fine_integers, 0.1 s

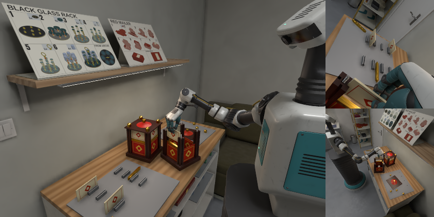R 466 -448 231, 4 4 -100, 48 88 5, 0, tips 15 39 124, 24 53 125, 5 53 126, -10 43 56, -22 41 51. Base. Camera 178 516 724, 33 -89 -33, -94 -35 0
46582,-44845,23062,7757,30184,750,0,1489,3932,12381,2384,5343,12505,550,5298,12556,-980,4282,5568,-2158,4130,5077,0,0,0

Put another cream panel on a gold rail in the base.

46585,-44879,21172,7752,30162,732,16,1620,5567,11720,2187,4564,12234,519,4471,12149,-990,4303,5530,-2120,4131,5084,1,4,-1
